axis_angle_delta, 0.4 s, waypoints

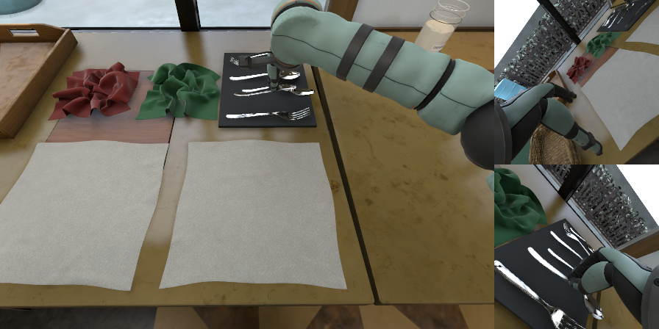R 717 -57 63, 0 0 -100, 100 1 0, 0, tips 12 37 103, 17 42 104, 4 45 104. L 345 442 186, 0 0 -100, -100 0 0, 81, tips 13 10 103, 18 -89 104, 3 -89 105. Base. Head 0 35. Camera 258 2 421, 56 0 -83, 0 -100 0

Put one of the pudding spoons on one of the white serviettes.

right position: -15.7 2.6 -0.3; rotation: -0.41 0.88 0.24 0.2; gripper: 0.0; thumb: 0.3 1.4 -0.6; index: 0.0 -1.0 -0.4; middle: 0.0 -0.4 -0.2
left position: 0.0 0.0 0.0
base: 0.0 0.0 0.0
